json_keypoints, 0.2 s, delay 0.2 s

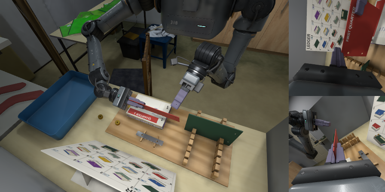R 500 -68 187, 0 100 -1, 91 0 -41, 6. L 495 78 259, 72 -25 -65, -67 0 -74, 0. Base. Camera 817 141 704, -55 -33 -77, -43 90 -7
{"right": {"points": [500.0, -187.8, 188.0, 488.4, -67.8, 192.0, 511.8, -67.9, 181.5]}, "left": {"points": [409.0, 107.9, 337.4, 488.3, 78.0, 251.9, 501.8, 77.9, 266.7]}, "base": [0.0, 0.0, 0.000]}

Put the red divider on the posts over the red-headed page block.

{"right": {"points": [486.3, -224.9, 179.3, 479.8, -104.6, 181.9, 494.9, -105.2, 168.8]}, "left": {"points": [409.2, 108.2, 337.5, 488.5, 78.3, 252.0, 502.0, 78.3, 266.9]}}
